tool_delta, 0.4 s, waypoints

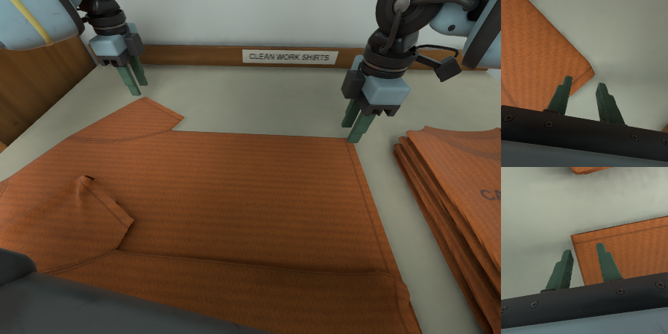R 205 271 312, 1 100 -1, -4 -1 -100, 36. L -286 270 479, 0 100 0, 5 0 100, 37. Base. Head 12 52. Camera 1135, 0 78 62, 100 0 0

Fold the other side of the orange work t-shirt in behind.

R506497530500500500500 L504503529 B500500500 E500500
